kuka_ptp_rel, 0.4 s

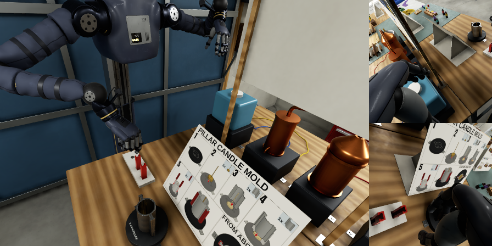R joints -9 67 -16 126 43 -51 19, 409 -305 1036, 1 -7 -100, 91 41 -2, 22, tips 15 21 124, 16 72 125, 6 44 75, -10 40 67, -22 39 60. L joints 15 74 10 137 98 -79 25, 360 241 1295, -13 -22 -97, -87 50 0, 96, tips 15 12 123, 21 -106 124, 4 -106 125, -13 -107 122, -28 -104 102. Torso joints 907. Base. Camera 860 -591 1511, -50 66 -56, 77 64 7

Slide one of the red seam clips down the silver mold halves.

R: PTP_REL {A1 1.87, A2 2.41, A3 -6.49, A4 -0.80, A5 5.11, A6 7.43, A7 -16.81}
R: GRIP(21.6)
L: PTP_REL {A1 0.10, A2 0.04, A3 -0.11, A4 0.01, A5 0.00, A6 0.04, A7 0.03}
